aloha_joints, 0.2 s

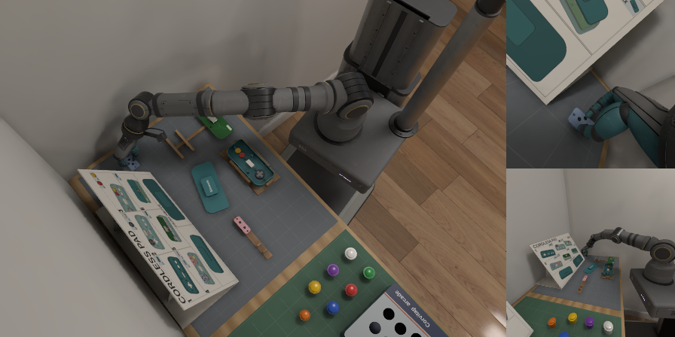R joints 36 73 -35 42 70 53 -67, 534 -425 16, 0 0 -100, 99 -17 0, 8, tips 13 25 104, 13 53 105, 6 36 54. Torso joints 519. Base. Camera 749 165 1275, -31 -21 -93, -61 79 3
[0.631, 1.266, -0.604, 0.729, 1.225, 0.919, -1.168, 0.09, 0.013, 0.025, 0.104, 0.013, 0.053, 0.105, 0.006, 0.036, 0.054, 0.519, 0.000, 0.000, 0.000]

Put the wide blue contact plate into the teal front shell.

[0.620, 1.213, -0.613, 0.768, 1.212, 0.939, -1.165, 0.00, 0.013, 0.035, 0.101, 0.014, 0.043, 0.102, 0.006, 0.037, 0.053, 0.519, 0.000, 0.000, 0.000]
